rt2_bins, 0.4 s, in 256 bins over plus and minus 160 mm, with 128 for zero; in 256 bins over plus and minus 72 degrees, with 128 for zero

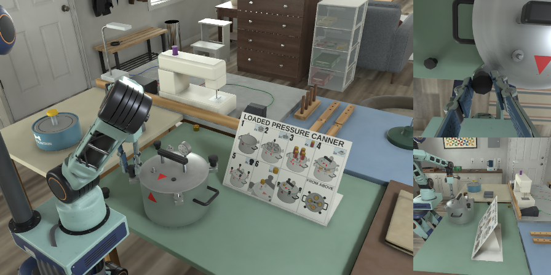R 260 25 956, -1 0 -100, 31 -95 0, 34. Base. Camera -410 -775 1692, 69 49 -53, 56 -83 -4

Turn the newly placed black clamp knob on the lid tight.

0 128 128 129 128 127 48 211 128 128 128
